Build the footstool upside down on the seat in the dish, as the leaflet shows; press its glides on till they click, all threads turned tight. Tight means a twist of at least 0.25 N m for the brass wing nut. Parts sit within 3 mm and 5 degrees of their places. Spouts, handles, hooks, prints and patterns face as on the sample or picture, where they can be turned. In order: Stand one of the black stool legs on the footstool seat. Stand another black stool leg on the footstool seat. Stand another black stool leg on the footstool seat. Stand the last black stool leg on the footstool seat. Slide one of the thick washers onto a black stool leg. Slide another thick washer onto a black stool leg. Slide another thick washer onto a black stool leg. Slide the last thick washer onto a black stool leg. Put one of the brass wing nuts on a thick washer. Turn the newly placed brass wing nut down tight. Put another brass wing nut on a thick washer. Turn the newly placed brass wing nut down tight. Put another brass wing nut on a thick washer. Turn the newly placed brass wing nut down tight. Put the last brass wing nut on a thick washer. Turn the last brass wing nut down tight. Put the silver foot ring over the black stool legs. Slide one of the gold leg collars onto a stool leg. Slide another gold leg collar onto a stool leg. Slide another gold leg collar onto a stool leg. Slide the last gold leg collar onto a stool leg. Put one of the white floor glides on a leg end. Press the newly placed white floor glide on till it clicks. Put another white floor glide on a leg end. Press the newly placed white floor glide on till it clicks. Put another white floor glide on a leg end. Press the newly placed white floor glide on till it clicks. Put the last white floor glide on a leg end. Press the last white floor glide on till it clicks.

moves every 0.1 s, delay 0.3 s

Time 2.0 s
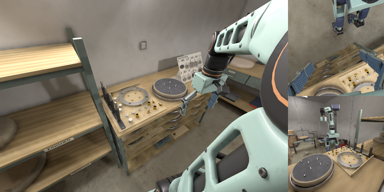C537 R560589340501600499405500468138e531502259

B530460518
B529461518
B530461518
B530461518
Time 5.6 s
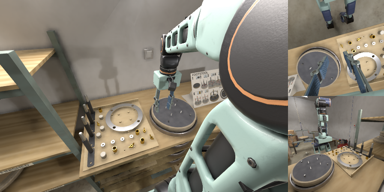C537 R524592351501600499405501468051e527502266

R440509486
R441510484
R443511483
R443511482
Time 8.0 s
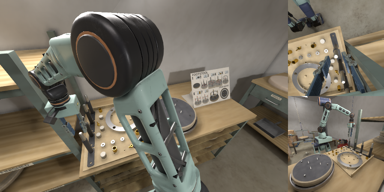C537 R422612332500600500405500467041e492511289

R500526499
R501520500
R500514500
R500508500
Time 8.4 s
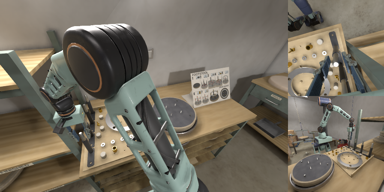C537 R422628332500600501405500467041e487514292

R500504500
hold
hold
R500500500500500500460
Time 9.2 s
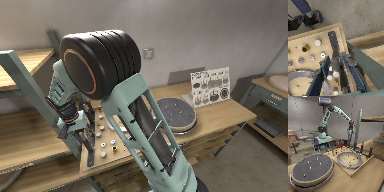C537 R422635332500600501405500467039e485516293

hold
hold
hold
hold
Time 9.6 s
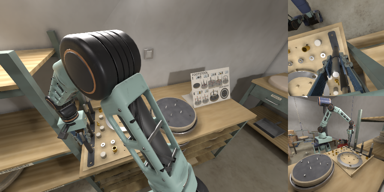C537 R422635332500600501405500467025e485516293

hold
R501488500
R503477502500499500500
R512466509500496500500
R524462519500494500500
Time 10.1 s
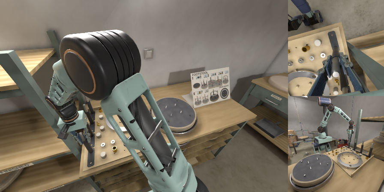C537 R422635332500600501405500467025e485516293

R536467528500492500500
R545476534500491500500
R547484536500490500500
R549488538500489500500
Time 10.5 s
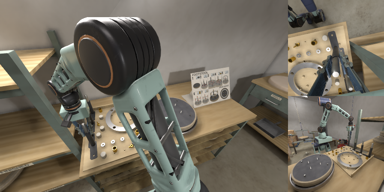C537 R429620338500600501408500461025e492511291

R550492538500488499500
R549495538500488499500
R549495540501487499500
R548496539501487500500
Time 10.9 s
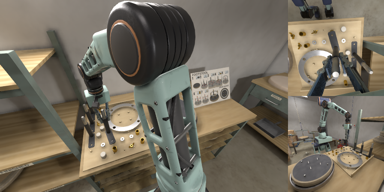C537 R450614354499600500415499447025e502508291

R549496539501487500500
R550496539500487499500
R549496539500487499500
R549497540501488500500
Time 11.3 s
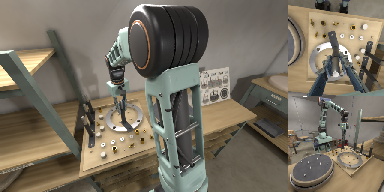C537 R471612371499600501427499432025e508509296

R548497540501489500500
R548497539501489499500
R548497539501490499500
R549497539501491500500
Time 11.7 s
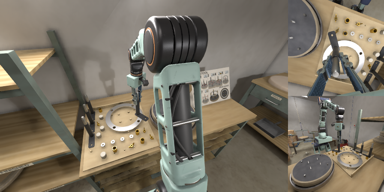C537 R493611388499600500440499420025e513512305

R545497537501493500500
R540498534501495499500
R533499528501497499500
R527500522
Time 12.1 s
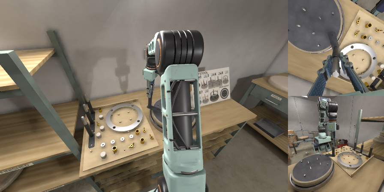C537 R514610404499600500453499412025e519518317

R518500514
R510501508
R503501503
R501499501
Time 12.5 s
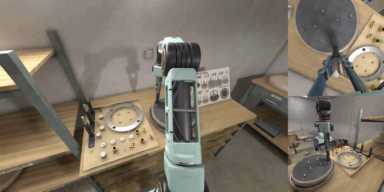C537 R528610416499600500456500410025e524526328

hold
hold
R499501500
R499504501
R499505500
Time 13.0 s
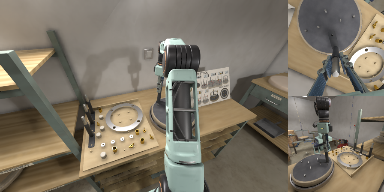C537 R529611417499600501456500410025e526528329

R500505500
R500504500
R500505500
R500505499
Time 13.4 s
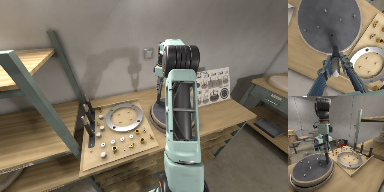C537 R529612417499600501456500410025e526529330

R500505499
R500507500
R500509500
R500508500
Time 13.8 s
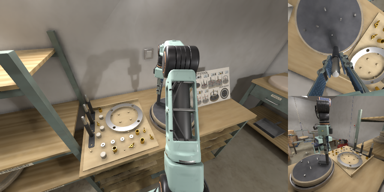C537 R529615417499600501456500410025e526529330

R500506500
R500504499
R500503499
R500500500
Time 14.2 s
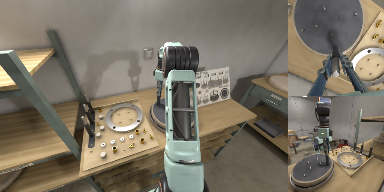C537 R529619417499600501456500410025e526530331

hold
hold
R500500500500500500517
hold
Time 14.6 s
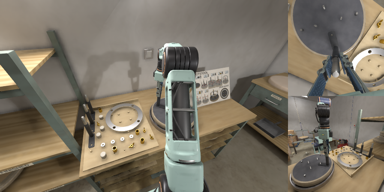C537 R529620417499600501456500410025e526530331

hold
hold
R500494500
R500483500
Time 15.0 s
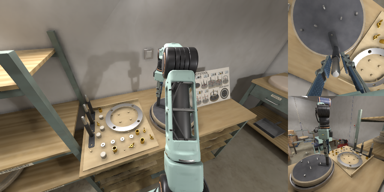C537 R529620417499600500456500410039e526530331

R497470501500501500500
R490460505500504500500
R477462505500507500500
R462472501500510500500
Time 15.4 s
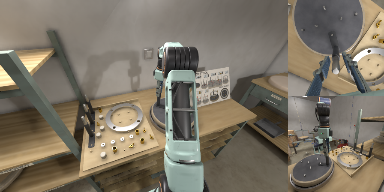C537 R529617417499600500456500410042e526529331

R450483493500513500500
R443492484500515500500
R443500476499516500500
R443505471499517500500
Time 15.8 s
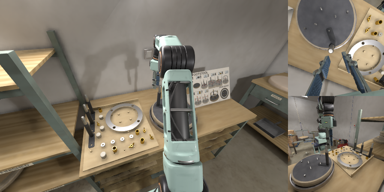C537 R520602419499600501448500415042e521529330

R445507468499518501500
R445506467500519501500
R447506467500518500500
R446507466499518500500
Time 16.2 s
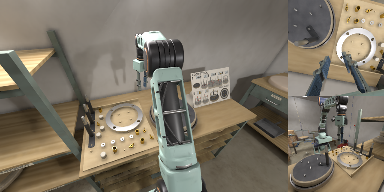C537 R498600411500600501431501427042e511523323

R447507466499518500500
R447506466499517501500
R447506464499515501500
R446506464499514501500
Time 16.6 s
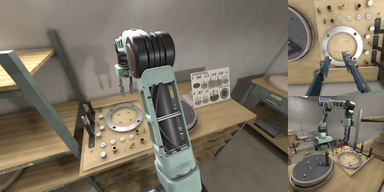C537 R471604395501600501412501452042e502519313

R447505466500511500500
R446505466500507500500
R448504466
R451504468499501501500
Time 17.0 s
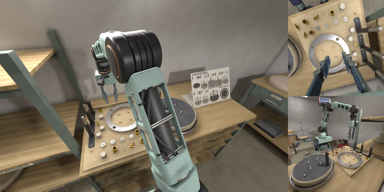C537 R448606380500600500404500474042e494517307

R458503473
R464502478
R474502485
R484502490
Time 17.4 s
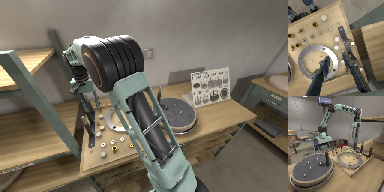C537 R426608366501600500402501480042e485520303

R493501495
hold
R499500500
hold
